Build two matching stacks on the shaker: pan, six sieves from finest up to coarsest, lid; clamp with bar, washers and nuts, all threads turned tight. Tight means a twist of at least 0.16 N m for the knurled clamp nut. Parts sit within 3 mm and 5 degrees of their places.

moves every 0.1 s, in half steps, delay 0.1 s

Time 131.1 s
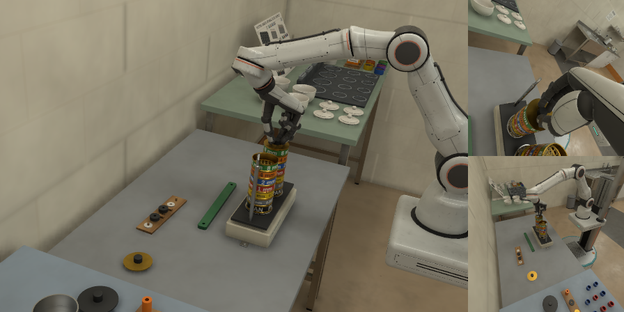C528 R550677624500600500589500545014t520549676i534584678m509584678r486561579l469559572e619587579

R503494500t500499500i499502500m500501500
R503490500t500498500i500502500m500502500
R501482499t500498500i500502500m500502500
R499464499500498500500t500495500i500505500m500507500r500499502l500499502
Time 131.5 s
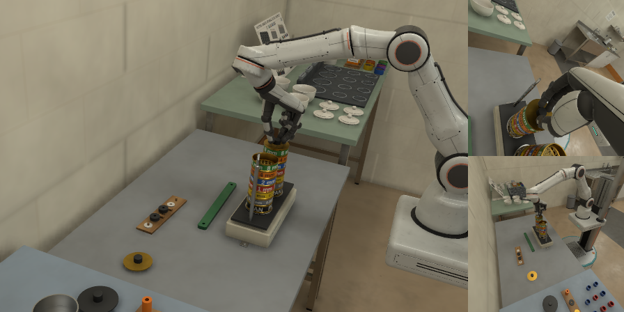C528 R550676624500600500590500545018t520547677i533586678m509585678r486561579l469559572e620587579

R494444494500494500500t501489500i500511500m500512500r500496505
R472430474500482500500r500497509l500499506
R448430450500472500500r500499506l501497509
R428454431500466500500i500502501r500500504
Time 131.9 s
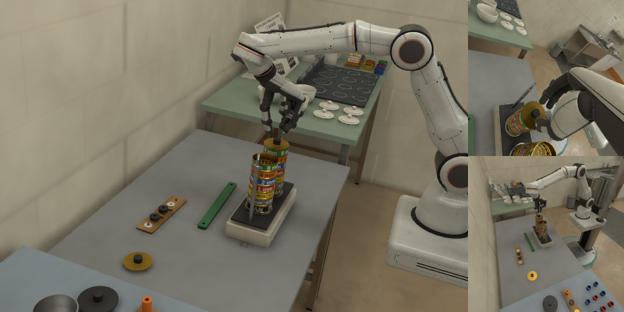C528 R547665622500600500586500551038t521537677i534596677m509596678r486557584l469558575e621586577

R416480422501462501500r500500503l500500504
R412508421501460501500l501500503
R414526422500456500500r500500503
R415538424499454501500r500500503
